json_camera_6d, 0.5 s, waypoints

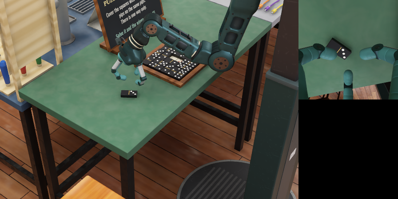R -60 -73 1818, 0 76 65, 100 -6 6, 46, tips 0 -31 136, 27 15 136, -27 16 137. Base. Camera 1168, 0 -77 -64
{"arm": {"position": [-0.060, -0.073, 1.818], "rotation": [-0.084, -0.648, 0.757, 0.996, -0.055, 0.063], "gripper": 0.046, "thumb": [0.000, -0.031, 0.136], "index": [0.027, 0.015, 0.136], "middle": [-0.027, 0.016, 0.137]}, "base": [0.000, 0.000, 0.000]}

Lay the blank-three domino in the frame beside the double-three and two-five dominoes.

{"arm": {"position": [-0.088, -0.059, 1.801], "rotation": [-0.149, -0.633, 0.759, 0.989, -0.100, 0.110], "gripper": 0.046, "thumb": [0.000, -0.031, 0.136], "index": [0.027, 0.015, 0.136], "middle": [-0.028, 0.016, 0.137]}, "base": [0.000, 0.000, 0.001]}
